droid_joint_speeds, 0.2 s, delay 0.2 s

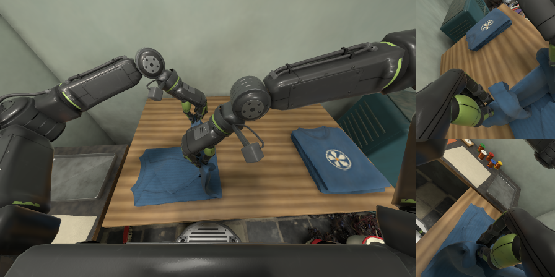R joints 118 29 -109 126 114 -37 -11, 290 25 243, 0 -1 -100, -12 99 -1, 0, tips 13 35 124, 21 49 125, 4 52 127, -12 47 121, -28 49 109. L joints 87 36 -76 98 103 -69 -23, 461 46 243, -2 1 -100, -11 99 1, 1, tips 13 -38 125, 21 -54 127, 1 -53 126, -13 -48 122, -27 -49 109. Torso joints 434. Base. Head 0 52. Camera 99 1 596, 62 0 -79, 0 -100 0

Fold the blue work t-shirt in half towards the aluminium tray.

[-0.02, -0.21, -0.01, -0.09, -0.09, 0.09, 0.16, 1.00, 0.000, 0.000, 0.000, 0.000, 0.000, 0.000, 0.000, 0.000, 0.000, 0.000, 0.000, 0.000, 0.000, 0.000, 0.000, -0.06, 0.13, 0.02, 0.06, 0.02, -0.01, -0.08, 1.00, 0.000, 0.000, 0.000, 0.000, 0.000, 0.000, 0.000, 0.000, 0.000, 0.000, 0.000, 0.000, 0.000, 0.000, 0.000, 0.000, 0.000, 0.000, 0.00, 0.00, 0.00]
